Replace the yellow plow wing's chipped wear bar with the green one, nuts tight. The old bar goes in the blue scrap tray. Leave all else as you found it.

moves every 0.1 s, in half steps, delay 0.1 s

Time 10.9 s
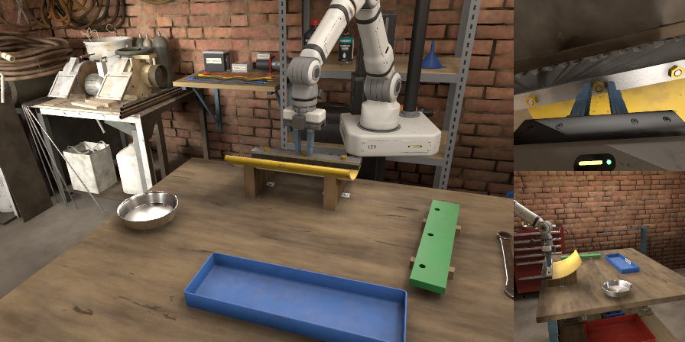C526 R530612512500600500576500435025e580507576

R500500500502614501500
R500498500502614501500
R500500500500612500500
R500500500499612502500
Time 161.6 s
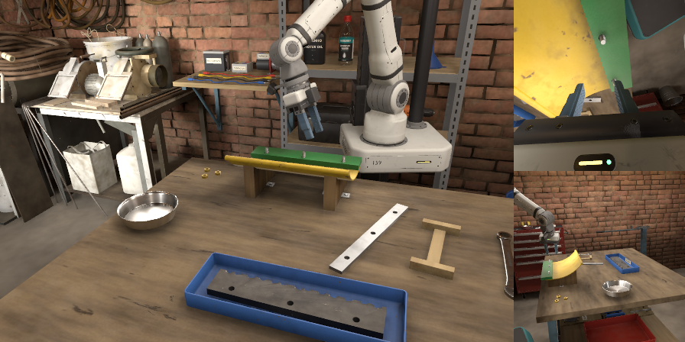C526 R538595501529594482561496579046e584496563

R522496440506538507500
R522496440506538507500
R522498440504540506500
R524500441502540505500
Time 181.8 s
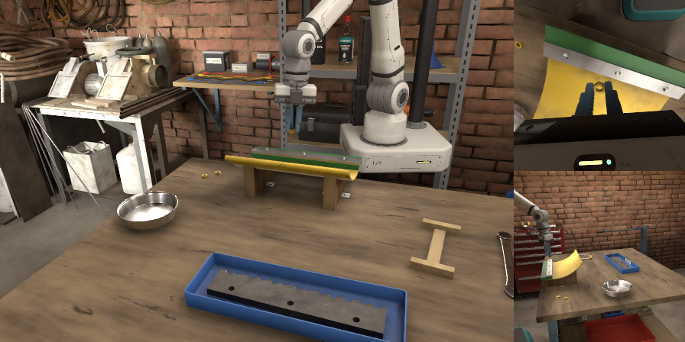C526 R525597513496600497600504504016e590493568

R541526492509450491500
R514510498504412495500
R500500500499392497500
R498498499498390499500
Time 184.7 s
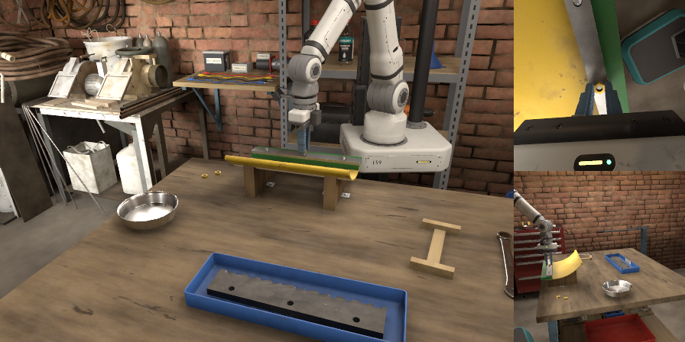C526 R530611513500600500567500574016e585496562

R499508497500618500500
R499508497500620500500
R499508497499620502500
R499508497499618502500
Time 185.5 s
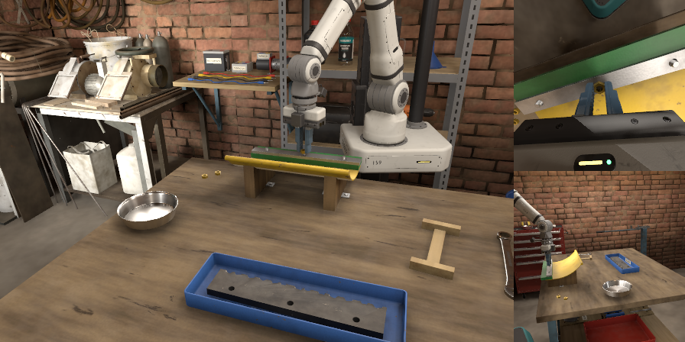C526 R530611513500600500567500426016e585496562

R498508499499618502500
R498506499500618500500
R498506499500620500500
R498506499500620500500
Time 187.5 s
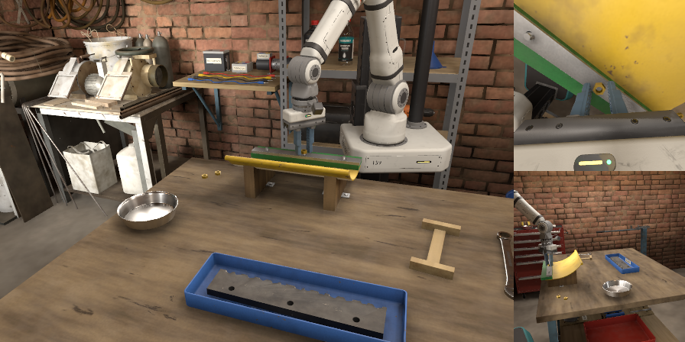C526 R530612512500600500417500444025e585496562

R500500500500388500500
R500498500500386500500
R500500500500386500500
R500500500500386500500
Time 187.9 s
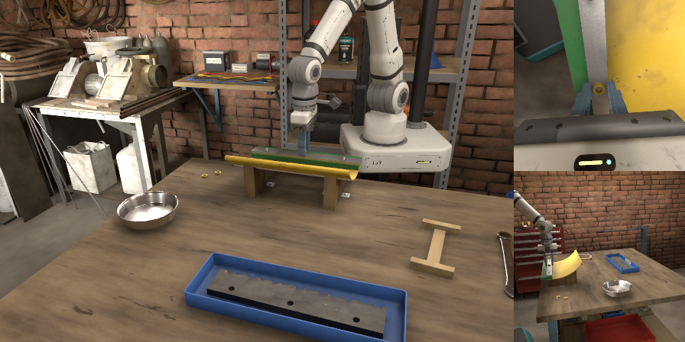C526 R530612512500600500484500401025e585496562

R500500500501388498500
R500500500501388498500
R500500500500386500500
R500500500500386500500
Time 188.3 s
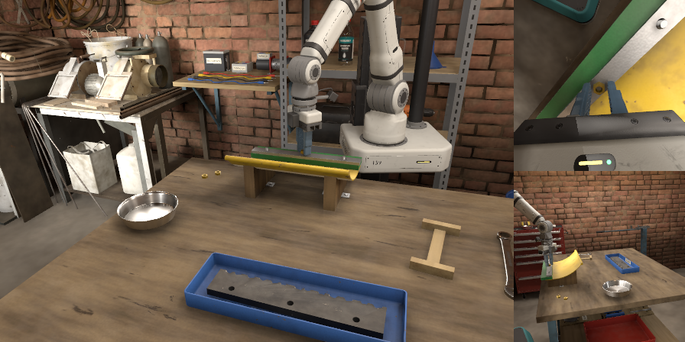C526 R530612512500600500559500420025e585496562

R500498500500386500500
R500500500500388500500
R500500500500388500500
R500500500500386500500
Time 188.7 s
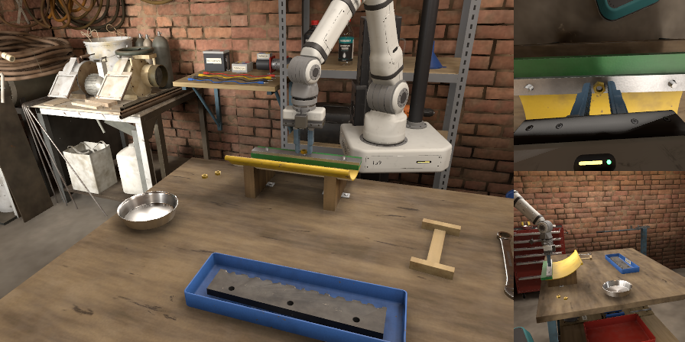C526 R530612512500600500599500487025e585496562

R500498500500386500500
R499498502500386500500
R499500502500388500500
R500500500500388500500
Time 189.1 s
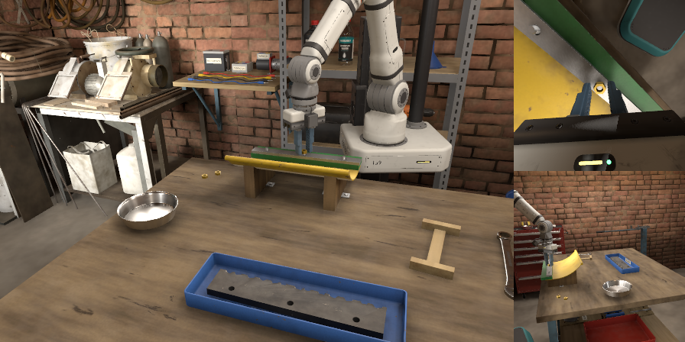C526 R530611512500600500578500563025e585496562

R501500498500386500500
R500498500500386500500
R500500500500386500500
R500500500500394500500
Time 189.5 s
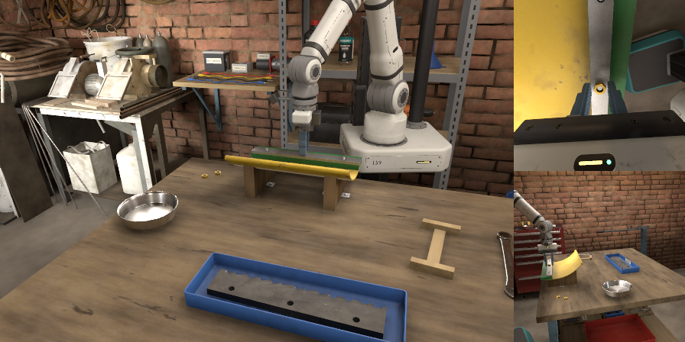C526 R530611512500600500509500600025e585496562

R500500500500432500500
R500500500500472500500
hold
R500500500500500500483
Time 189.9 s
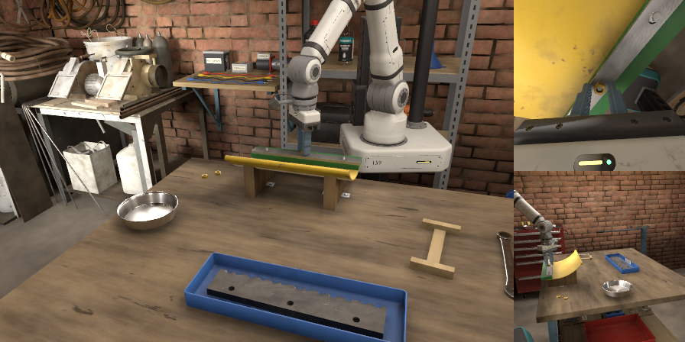C526 R530611512500600500468500595025e585496562

hold
hold
hold
hold
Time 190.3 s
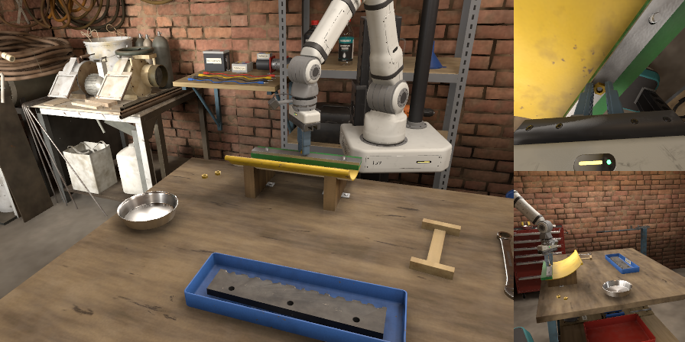C526 R530612512500600500468500595017e585496562

hold
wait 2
R500500500500546500500
R500500500500594500500
R500500500500616500500
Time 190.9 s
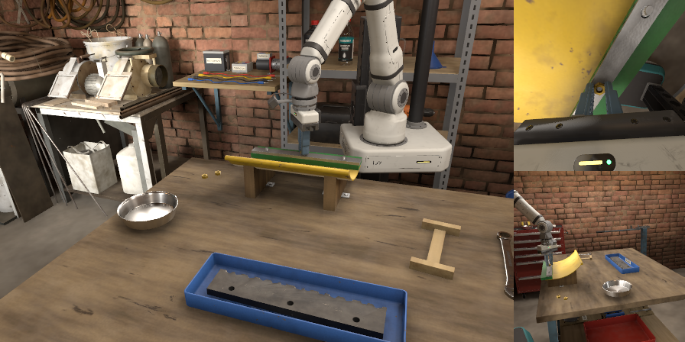C526 R530612513500600500499500600016e585496562

R501500498500616500500
R501500498500618500500
R501500498500618500500
R501500498500618500500
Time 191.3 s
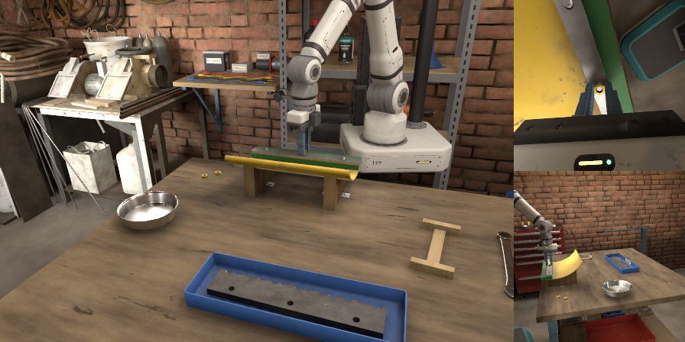C526 R530612513500600500573500568016e585496562

R501500498500618500500
R501500498500618500500
R499500497500616500500
R499500497500616500500
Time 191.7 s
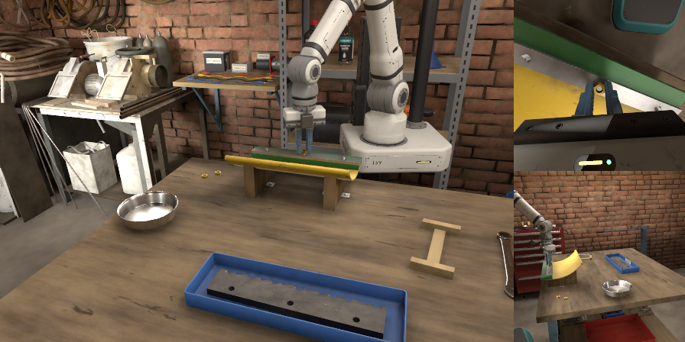C526 R530612513500600500600500491016e585496562

R499500497500618500500
R499500497500618500500
R499500497499618502500
R499500497499618502500
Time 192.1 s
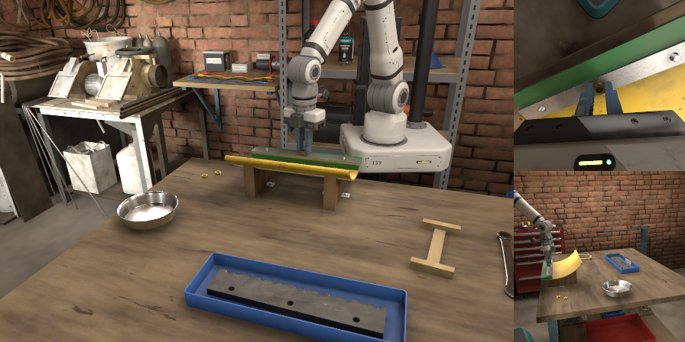C526 R530612513500600500560500420016e585496562

R498500499500618500500
R498500499500618500500
R498500499500618500500
R498500499500616500500
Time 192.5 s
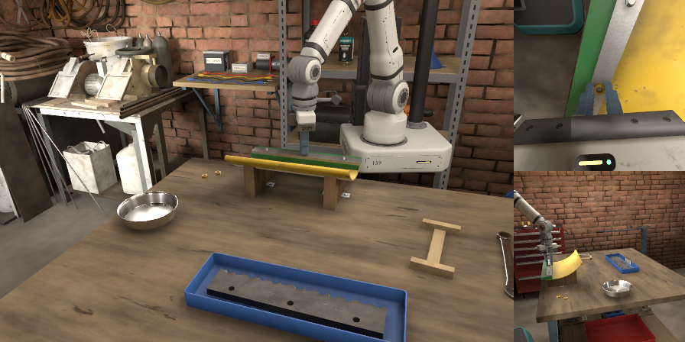C526 R530612512500600500481500402016e585496562

R498500499502616501500
R498500499502618501500
R498500499499618502500
R498500499499618502500
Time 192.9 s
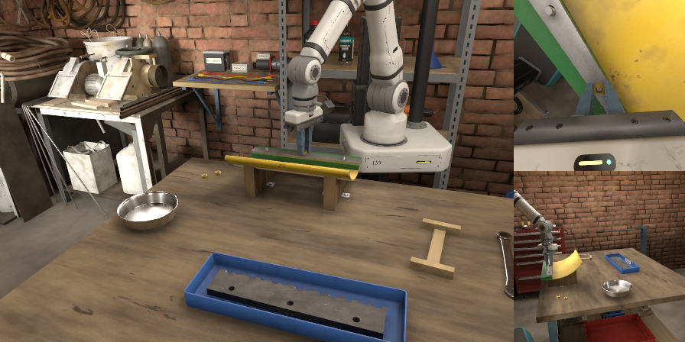C526 R530612512500600500415500448016e585496562

R498500499500618500500
R500500500500618500500
R500500500502610501510
R500500500502570501509
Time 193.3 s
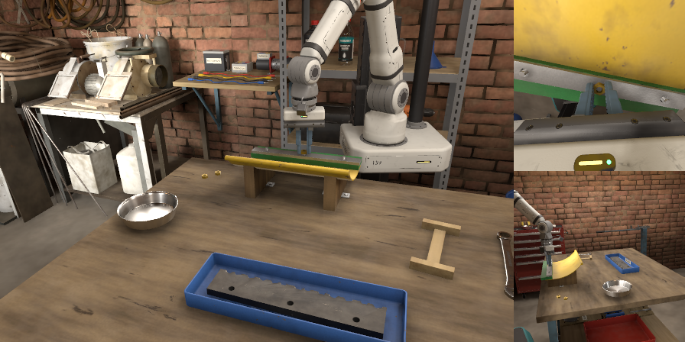C526 R530612512500600500404500527016e585496562

R500500500500528500500
hold
R499498502500492500500
R500498500500456500500
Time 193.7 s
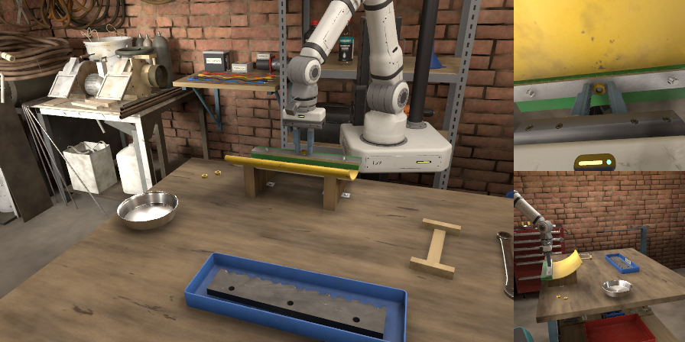C526 R530612512500600500407500537025e585496562

R500500500500414500500
R500500500500392500500
R500500500500386500500
R500500500500386500500
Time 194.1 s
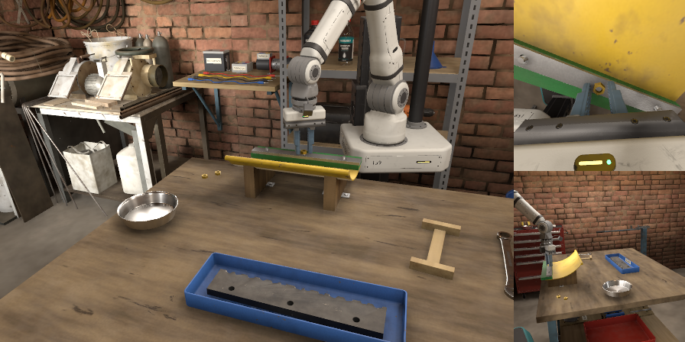C526 R530612512500600500405500470025e585496562

R500500500500386500500
R500500500500388500500
R500500500500388500500
R500500500501386498500
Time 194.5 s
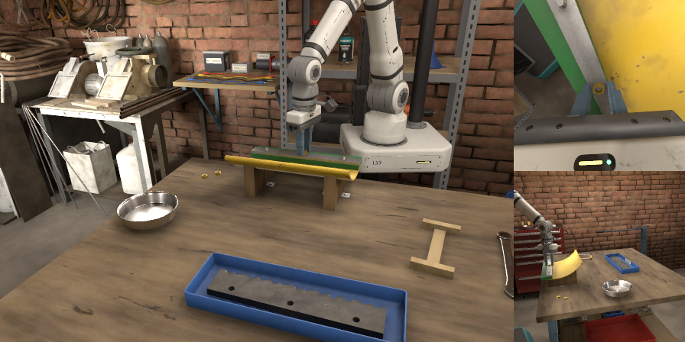C526 R530612512499600500455500410025e585496562

R500500500501386498500
R500500500500386500500
R501500503500388500500
R502498501500388500500
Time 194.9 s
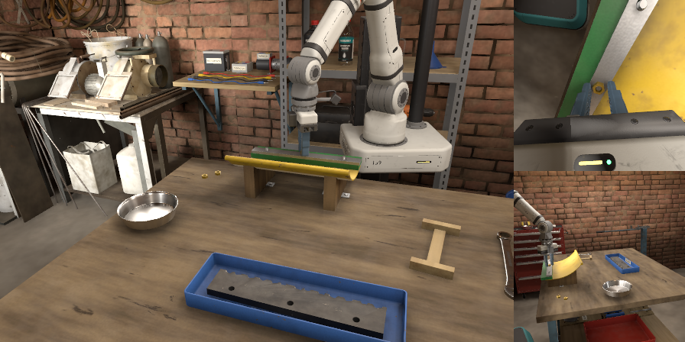C526 R530612512500600500534500406025e585496562

R500498500500386500500
R500500500500386500500
R500500500501386498500
R500500500501388498500
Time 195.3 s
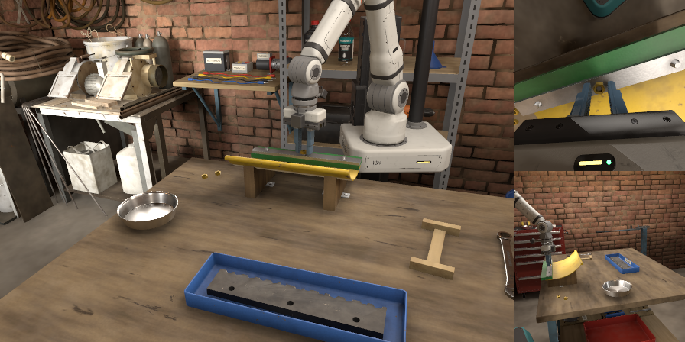C526 R530612512500600500591500459025e585496562

R498500499500388500500
R500500500500386500500
R500500500500386500500
R500500500500386500500
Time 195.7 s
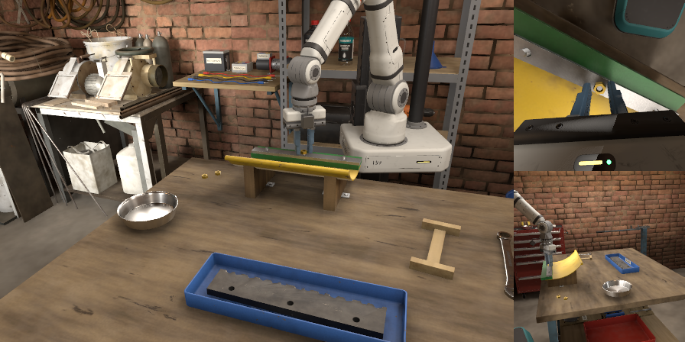C526 R530612512500600500593500538025e585496562

R500500500500386500500
R500498500500386500500
R500498500500388500500
R500500500500388500500
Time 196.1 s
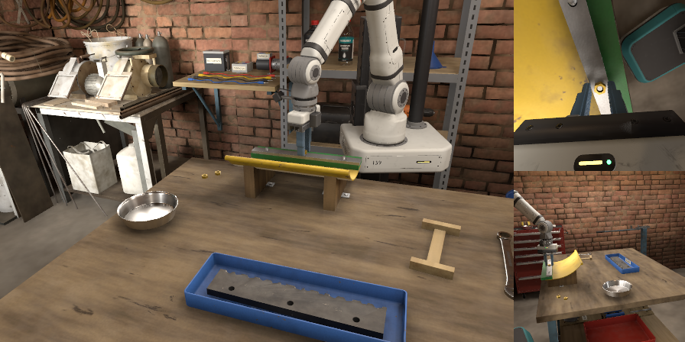C526 R530612512500600500537500593025e585496562

R500500500500394500500
R500500500500430500500
hold
hold
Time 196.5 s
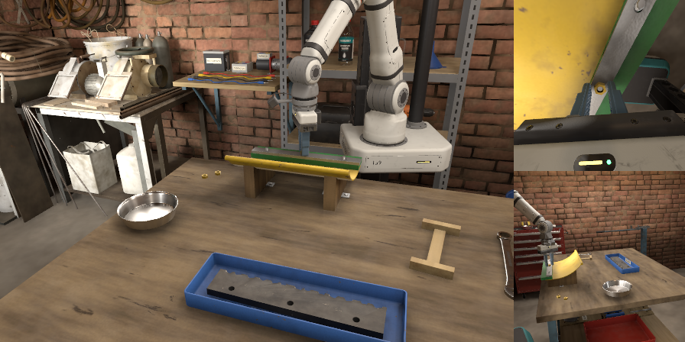C526 R530612512499600500487500599025e585496562

R500500500500500500483
hold
hold
R500500500
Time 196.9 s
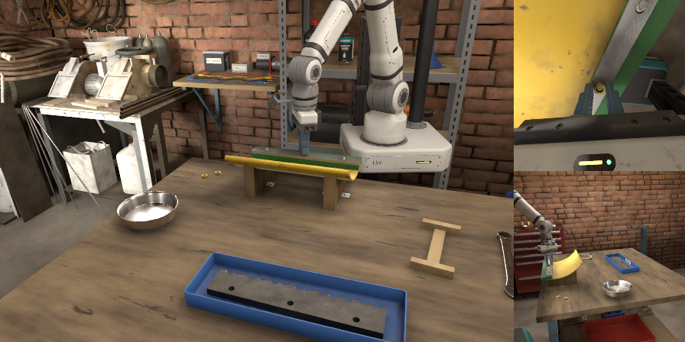C526 R530612512499600500487500599017e585496562

hold
hold
R500500500500548500500
R500500500500594500500
R500500500500616500500
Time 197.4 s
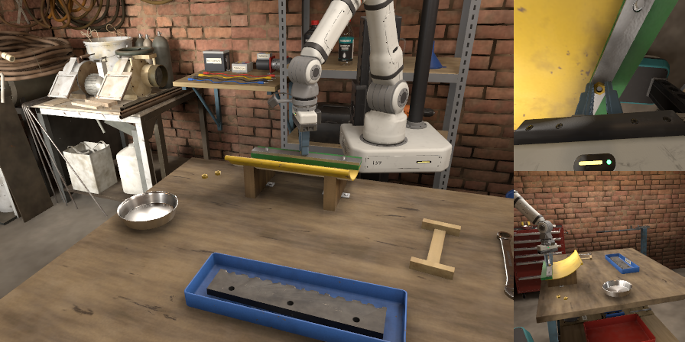C526 R530612513500600500508500600016e585496562

R500500500500616500500
R500500500500618500500
R500500500500618500500
R500500500500618500500
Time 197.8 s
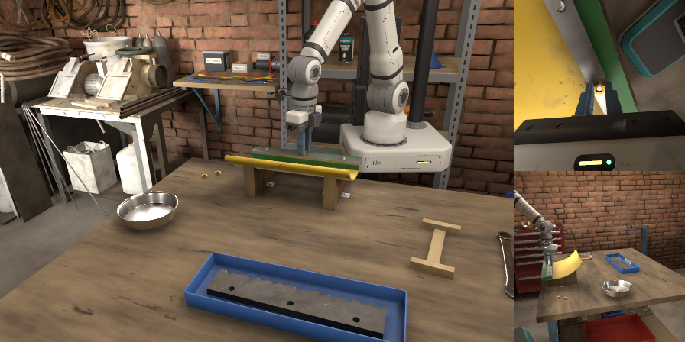C526 R530612513500600500579500561016e585496562

R500500500500616500500
R498500499500616500500
R498500499500618500500
R498500499500618500500
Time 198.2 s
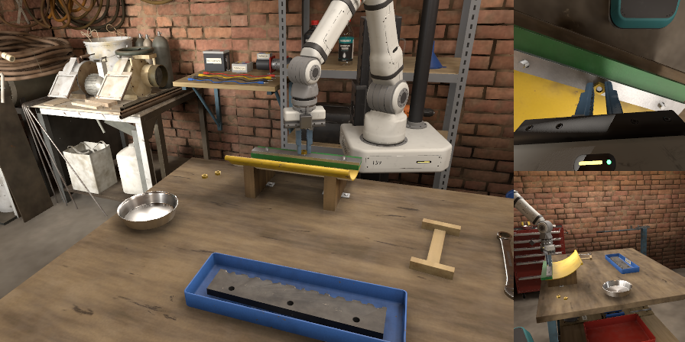C526 R530612513500600500599500483016e585496562

R498500499500618500500
R498500499499618502500
R498500499501618503500
R498500499500618500500
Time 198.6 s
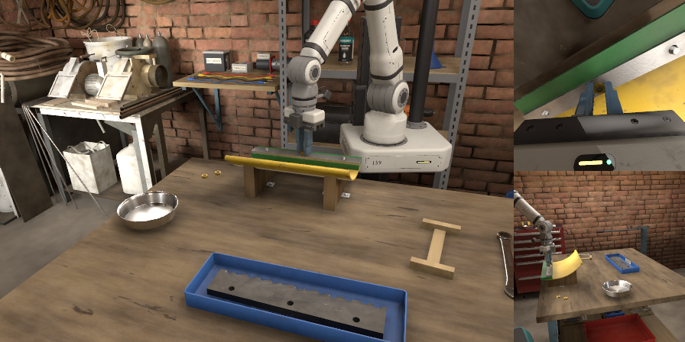C526 R530612513500600500553500415016e585496562

R498500499500618500500
R498500499500616500500
R498500499500616500500
R498500499499618502500
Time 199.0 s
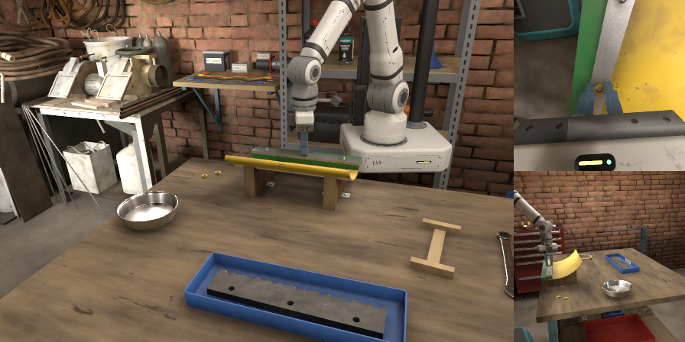C526 R530612512500600500473500404016e584496562

R498500499501618503500
R498500499502618501500
R498500499500618500500
R498500499499618502500
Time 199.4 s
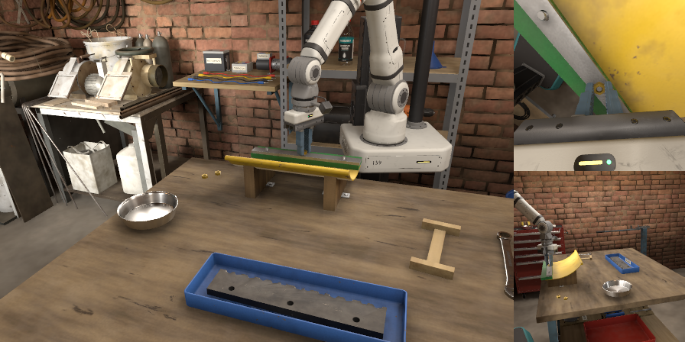C526 R530612512500600500410500456016e584496562

R500500500499618502500
R500500500499616502500
R500500500500610500510
R500500500500572500509
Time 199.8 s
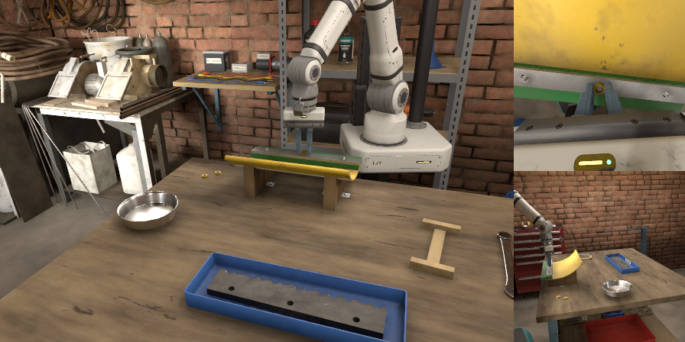C526 R530612512500600500407500536016e584496562

hold
hold
R500500500500492500500
R500500500500456500500
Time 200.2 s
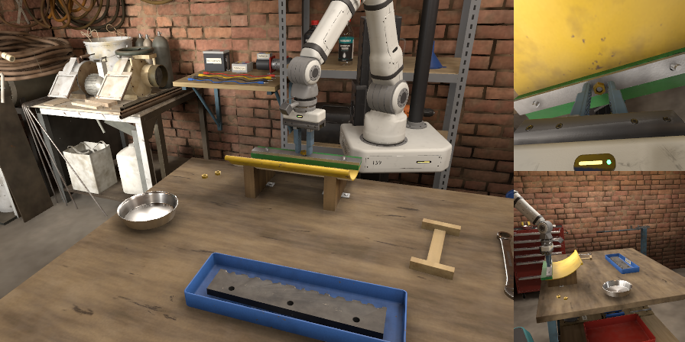C526 R530612512500600500417500555025e584496562

R500500500500414500500
R500500500500392500500
R500500500500388500500
R500500500500386500500
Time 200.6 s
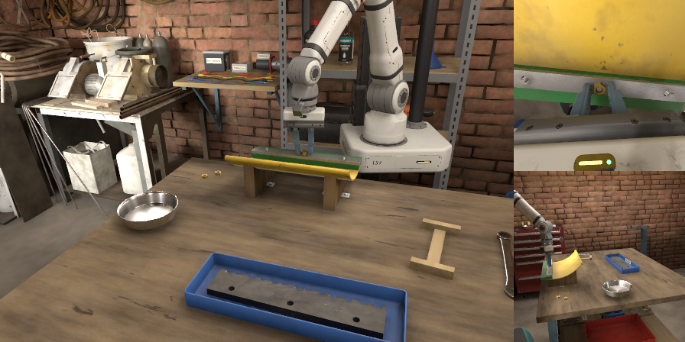C526 R530612512500600500400500499025e584496562

R500498500500386500500
R500498500500386500500
R500500500500386500500
R500500500500386500500
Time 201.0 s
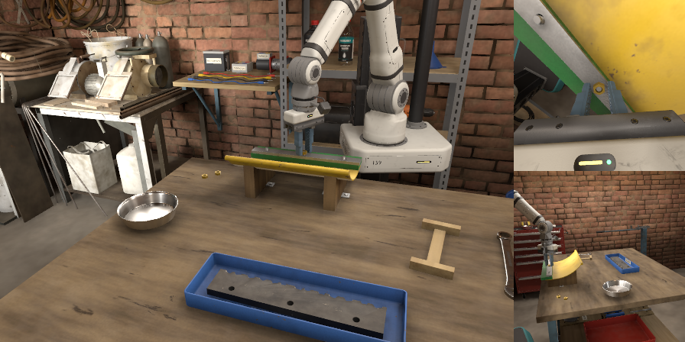C526 R530612512499600500432500427025e585496562

R500500500501388498500
R500500500501388498500
R500500500500386500500
R500500500500386500500
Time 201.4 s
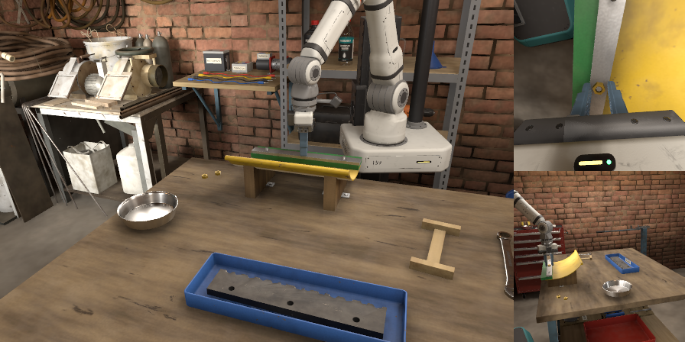C526 R530612512500600500505500400025e585496562

R500498500500386500500
R500500500500388500500
R500500500500388500500
R499500502501386498500
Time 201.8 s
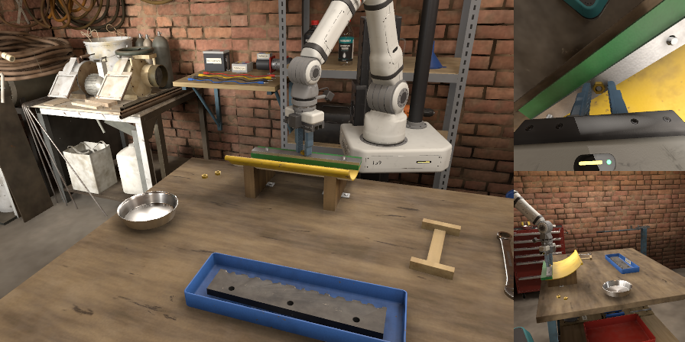C526 R530612512500600500576500434025e585496562

R500500500501386498500
R500500500500386500500
R500500500500386500500
R500498500500388500500
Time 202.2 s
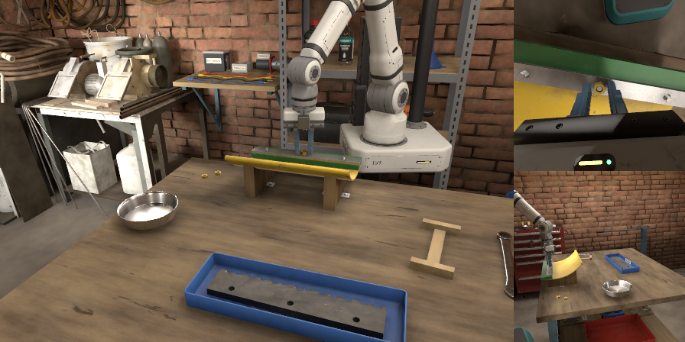C526 R530612512500600500600500510025e584496562

R500500500500388500500
R500500500500386500500
R500500500500386500500
R500500500500386500500
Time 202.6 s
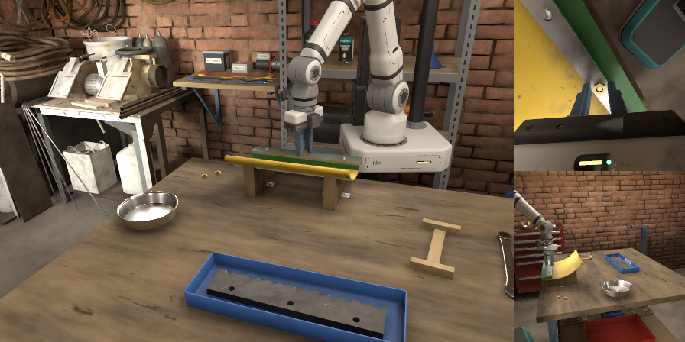C526 R530612512500600500562500578025e584496562

R500498500500394500500
R500498500500432500500
R500500500
R500500500500496500500
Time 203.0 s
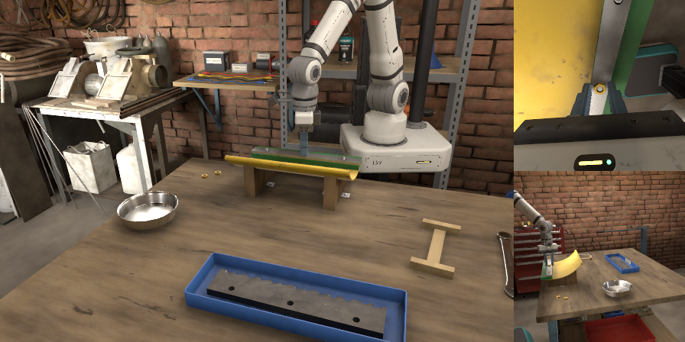C526 R530612512500600500507500600025e585496562

R500500500500500500483
hold
hold
hold
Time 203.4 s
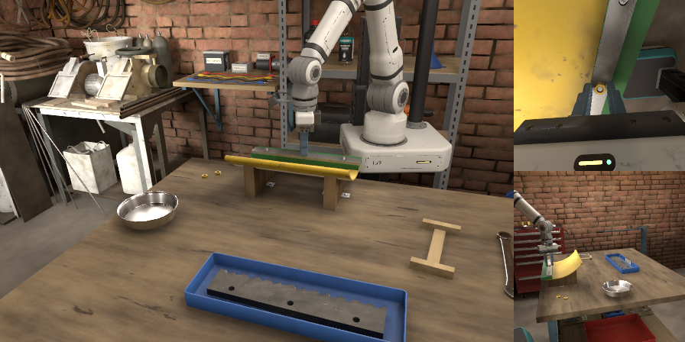C526 R530612513500600500506500600017e585496562

hold
hold
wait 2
R500500500500546500500
R500500500500592500500
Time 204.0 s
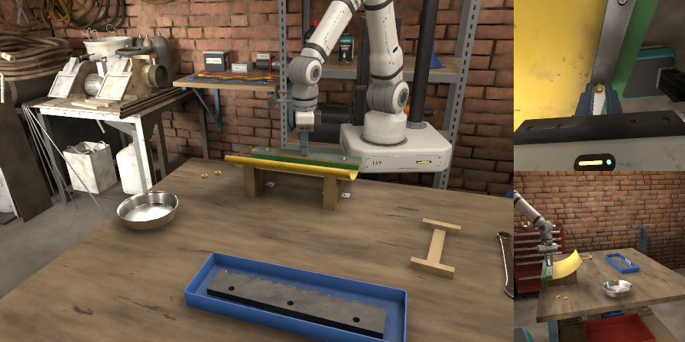C526 R530612513500600500517500599016e585496562

R500500500500616500500
R500500500500618500500
R500500500500618500500
R500500500500616500500
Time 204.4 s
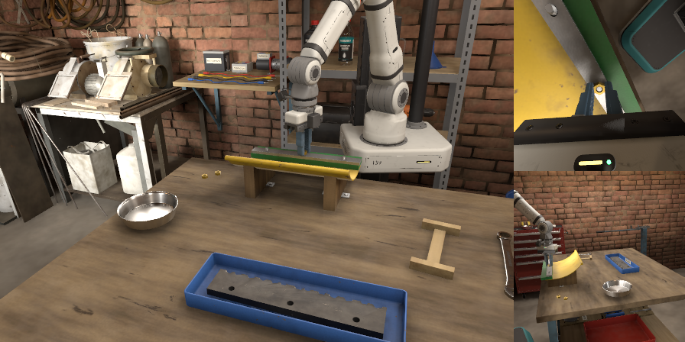C526 R530612513500600500584500554016e584496562

R498500499499616502500
R498500499499618502500
R498500499500618500500
R498500499500618500500
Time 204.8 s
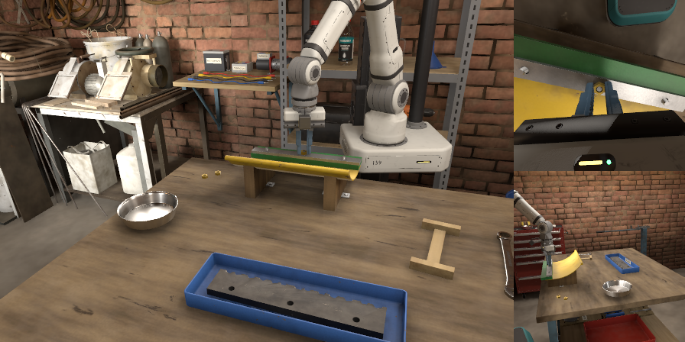C526 R530612513500600500597500474016e584496562

R498500499500618500500
R498500499500618500500
R498500499500618500500
R498500499500618500500
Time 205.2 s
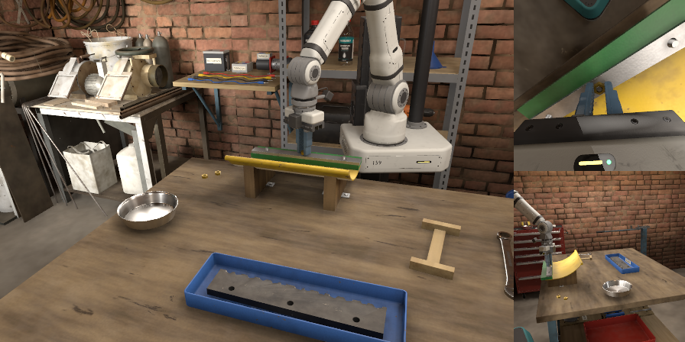C526 R530612513500600500546500411016e584496562

R498500499502618501500
R498500499501616503500
R498500499499616502500
R498500499499618502500
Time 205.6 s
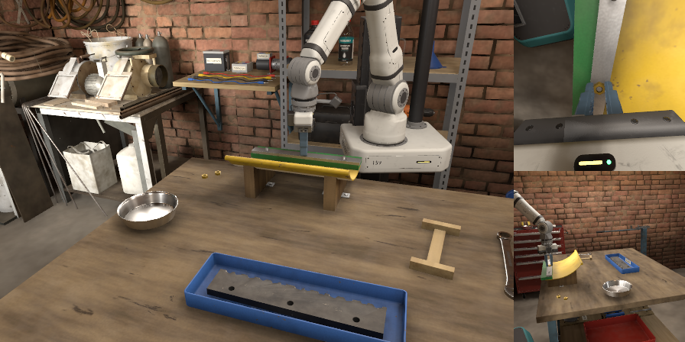C526 R530612513500600500465500406016e584496562

R500500500500618500500
R500500500500618500500
R500500500500618500500
R500500500500618500500
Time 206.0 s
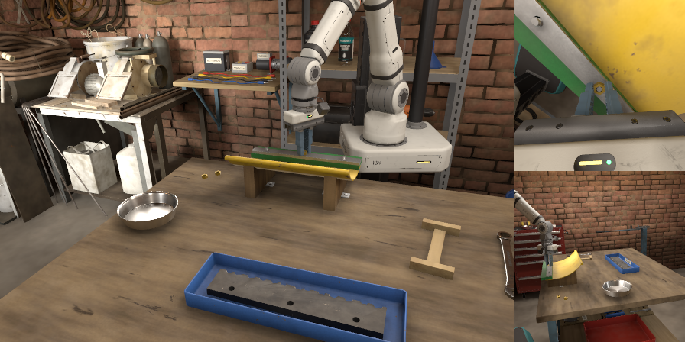C526 R530612513500600500407500464016e584496562

R498500499500618500500
R498500499502610501510
R498500499502570501509
R498500499500528500500
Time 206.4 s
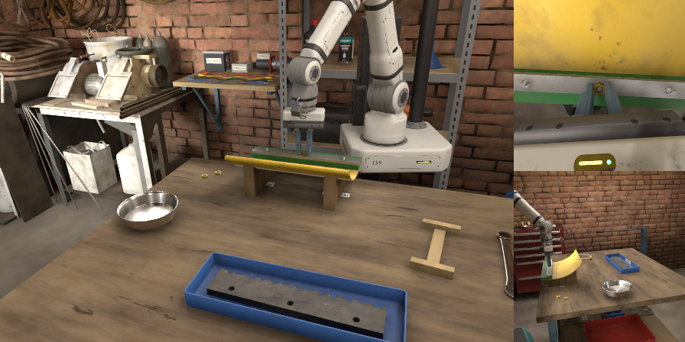C526 R530612512500600500406500533021e584496561

R500500500
R502500501500492500500
R502500501500454500500
R500500500500414500500
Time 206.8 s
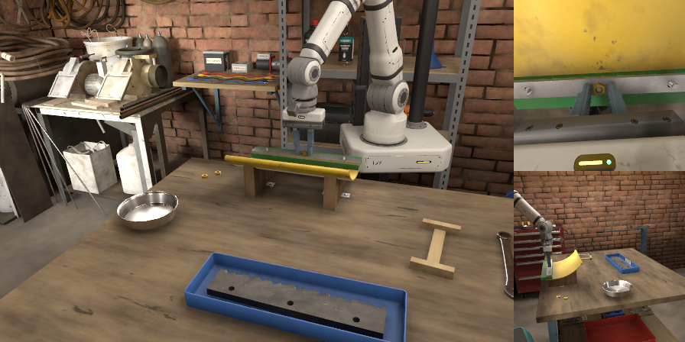C526 R530612512500600500403500524025e584496562

R500498500500392500500
R500500500500388500500
R500500500500386500500
R500500500500386500500
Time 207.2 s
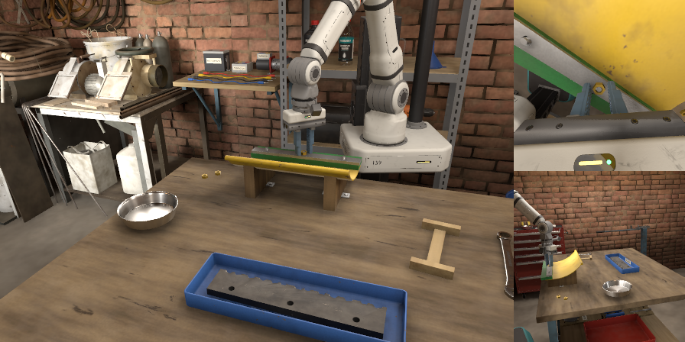C526 R530612512500600500414500448025e584496562

R500500500500386500500
R500500500500388500500
R500500500500388500500
R500498500501386498500
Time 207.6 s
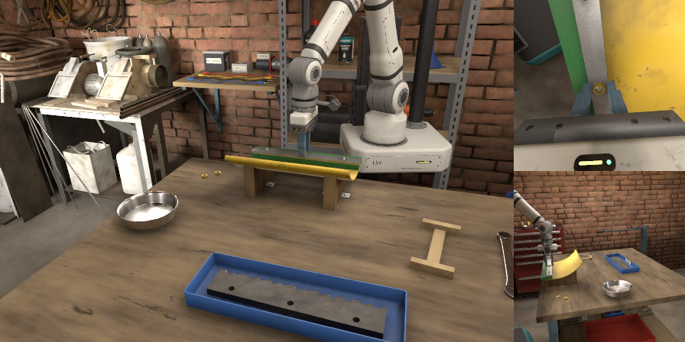C526 R530613512499600500478500403025e585496562

R500498500501386498500
R500500500500386500500
R500500500500388500500
R500500500500388500500
